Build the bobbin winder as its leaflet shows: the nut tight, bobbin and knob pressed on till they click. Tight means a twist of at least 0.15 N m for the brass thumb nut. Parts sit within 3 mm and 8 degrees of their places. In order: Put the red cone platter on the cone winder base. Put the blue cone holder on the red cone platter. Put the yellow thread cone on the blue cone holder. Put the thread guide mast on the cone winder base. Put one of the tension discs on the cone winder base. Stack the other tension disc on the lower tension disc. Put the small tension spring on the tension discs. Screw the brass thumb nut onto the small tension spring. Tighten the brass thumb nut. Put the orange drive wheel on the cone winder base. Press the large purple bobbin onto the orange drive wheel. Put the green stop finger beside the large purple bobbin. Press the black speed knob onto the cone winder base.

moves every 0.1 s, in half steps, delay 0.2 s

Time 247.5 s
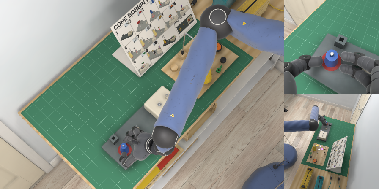C565 R459867363439577521532499595038t500469659i515529660m485530660e548758438

R588464560e533440558
R586472569e541466572
R585476575e552490590
R584478580497500503500t500499500e564508605
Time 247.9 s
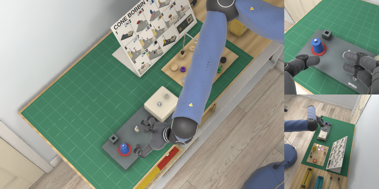C565 R476858372439576521532499595053t500462663i515537665m485537664e554745448

R582480580493498506500e583516623
R579478581492496508500e593512623
R574480580494496510500e603508618
R570478581496498507500
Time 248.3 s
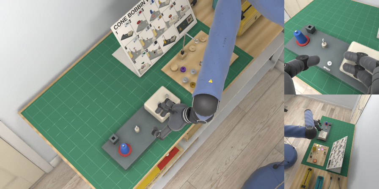C565 R494854389437575518531503595053t500461663i515537665m485537664e567745470

R571474585
R573472591502500500500
R573472593505502495500e613486580
R575474592508504490500e608478567
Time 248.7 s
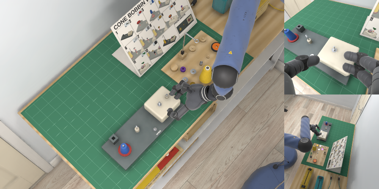C565 R509849407433573514529508595054t500461663i515537665m485537664e589745493

R577478590507504488500e608484561
R579482589507504488500e617496561
R584492586505504488500e624510559
R588508577504502491500e632522555
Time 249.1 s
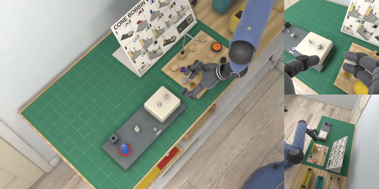C565 R526844428437575518530503595054t500461663i515537665m485537664e612741508

R590532560
R584550536499500496500
R564558515498500499500
R535556501
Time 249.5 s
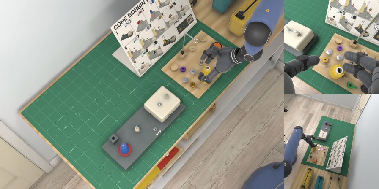C565 R544847444441578520531499595054t500461663i515537665m485537664e639745520

R510544498
R496528499
R496510499
hold
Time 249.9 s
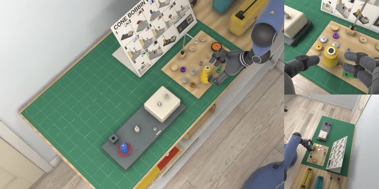C565 R553859447442579520531499595054t500461663i515537665m485537664e649755523

hold
hold
hold
R500496494e515498502
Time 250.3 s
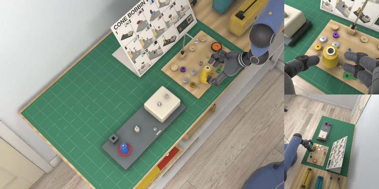C565 R553860447442579520531500595054t500461663i515537665m485537664e649757524

Re511498501
hold
hold
hold
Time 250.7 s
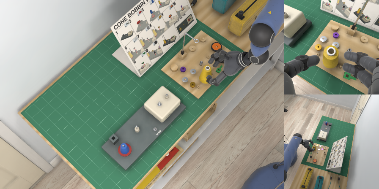C565 R552860447442579519531500595054t500461663i515537665m485537664e649755524

R493504496
R485514498
R482520501
R482522501499498502500t500503498i500496496m500496496
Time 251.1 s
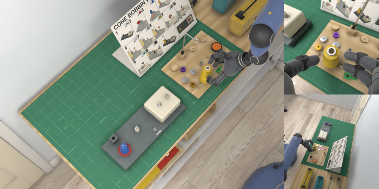C565 R552861447442579519531500595054t500461663i515537665m485537664e648756523

R489518499t500505496m500495496
R494512500i500496496
R498504499500500500500i500497499m500497499
Ri500494499m500494499
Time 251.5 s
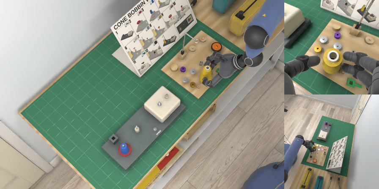C565 R548866447441579519530500595048t500464661i515534662m485534661e649760523

Rt500501500i500495500
Rt500502500i500495500m500495500
Rt500498500i500495500m500501500
Ri500495500m500501500
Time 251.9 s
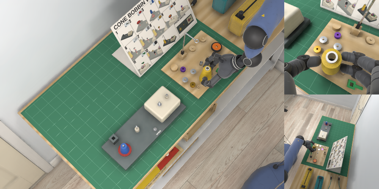C565 R548867448441579519530500595041t500466659i515528660m485529660e649760524

Rt500502500i500500499m500499500
Rt500507499i500499499m500496499
R501494496t500510497i500497498m500493498
R499478494t500510496i500493497m500492497
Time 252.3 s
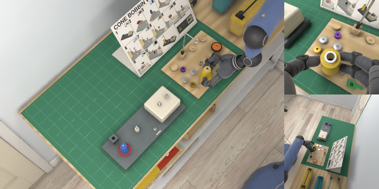C565 R548867448441579519530500595040t500465659i515525660m485529660e649760524

R493458489
R472444472500498500500t500509497m500491497
R449440453i500493498
R430440437501496498500e387448463
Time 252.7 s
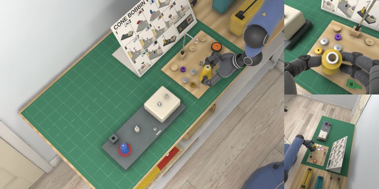C565 R547863447441579518530501595037t500468658i515525660m485529661e647758523

R422440427501494498500e385446455
R419442424502494500500e393452451
R421448423500494500500e403462451
R420456419500492500500e408468447
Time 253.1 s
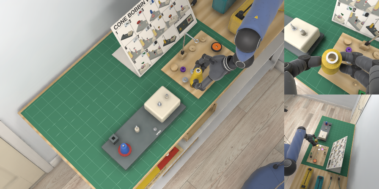C565 R533851435441579516527501596036t500468659i515525660m485529661e625748516

R417462418500492500500e411474444
R417472416500492500500e418484445
R416476414500490500500e424492445
R414484415500490500500e428502446
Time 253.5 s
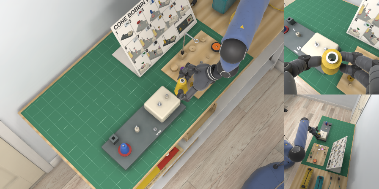C565 R515842419440579513522501598036t500468659i515525660m485529661e603739503

R413488417500490502500e432506445
R411492419499490502500e436508444
R411494419499492502500e441512445
R411496419499492502500e439516439
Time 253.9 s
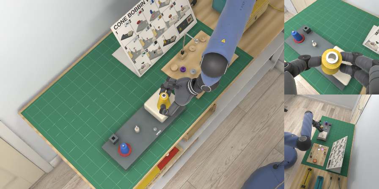C565 R496839401440580509515500599036t500468659i515525660m485529661e585737488

R413502417500490502500e440520437
R413508417500492502500e442526434
R415514418499494502500e446526433
R418520420499494502500e447526429
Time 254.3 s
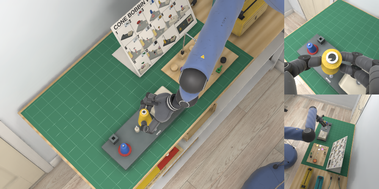C565 R476839383439579505509501600036t500468659i515525660m485529661e571739473

R428526428499494504500
R453540452
R478548479
R496544493i500493497m500490496
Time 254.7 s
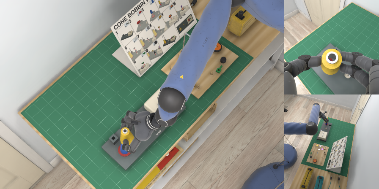C565 R458844366439579502505501600036t500468659i515525660m485529661e559743457

R502530500
R502514500
R502504500
hold
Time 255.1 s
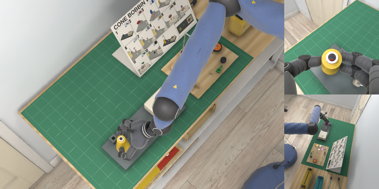C565 R455853364438579501504501600036t500468659i515525660m485529661e556750454

hold
hold
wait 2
R504498499
hold
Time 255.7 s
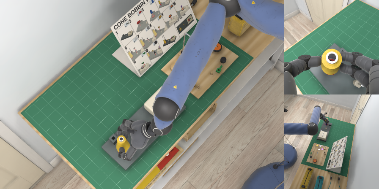C565 R455854364438578501504502600036t500468659i515525660m485529661e556751454

R502496500
hold
hold
R503500495501500498500
R503504495503500497500
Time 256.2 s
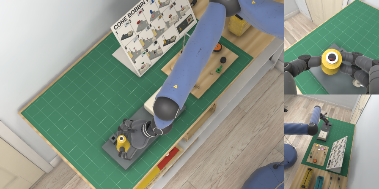C565 R455854364438578501504502600036t500468659i515525660m485529661e556751455

R503506495503500497500
R501508496
R501508498
R501508498
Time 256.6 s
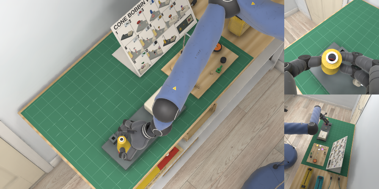C565 R455855364439579502504500600036t500468659i515525660m485529661e556751453

R501508498
R501508498
R501508498
R501508498
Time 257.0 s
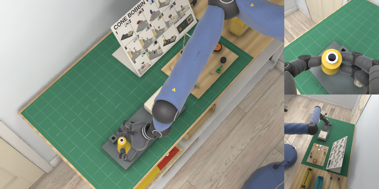C565 R455858364439580503504500600036t500468659i515525660m485529661e555752453

R501508498
R503508497
R503508497
R501508498
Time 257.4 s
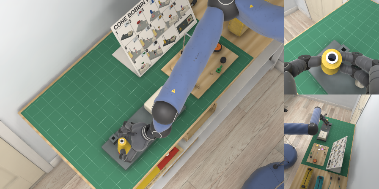C565 R455860364439580503504500600036t500468659i515525660m485529661e555754453

R501504498
hold
hold
R501500498t500507497i500495498m500492496
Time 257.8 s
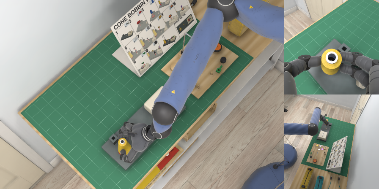C565 R455862364439579503504500600036t500468659i515525660m485528661e555755453

R501498498t500503499i500498499m500497499
R501496498t500499500i500501500m500501500
Rt500498500i500502500m500502500
Rt500497500i500503500m500504500
Rt500496500i500504500m500504500
Rt500494505i500510503m500506503
Rt500497502
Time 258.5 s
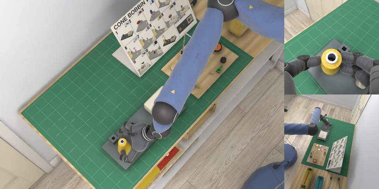C565 R455862364439580503504500600041t500465659i515527660m485531661e555755453

Rt500500501m500503502
R505494497
R519486495
R537474501t500506497i500496497m500496497
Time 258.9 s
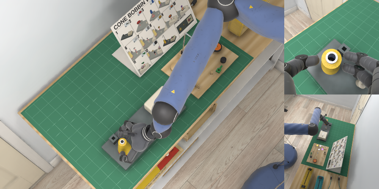C565 R455862364439580503504500600053t500461661i515536663m485536663e555755453

R553454522497502505500t500514497i500488497m500488497
R562440548492506510500t500512498i500488498
R567434569491508515500t500506499i500494499m500494499
R570436581492510517500t500504500i500495500m500494500
